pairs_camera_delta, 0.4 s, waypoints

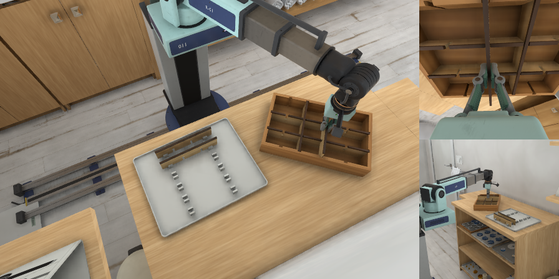R 384 -43 859, 4 45 89, -96 -24 17, 5. Base. Camera 831, -4 -47 -88

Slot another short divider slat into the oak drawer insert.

position x=+1 y=+14 z=+26 rotation rx=-1.1 ry=-0.2 rz=+0.1 grip=-5 | base forward=+0 left=+0 turn_left=+0.0
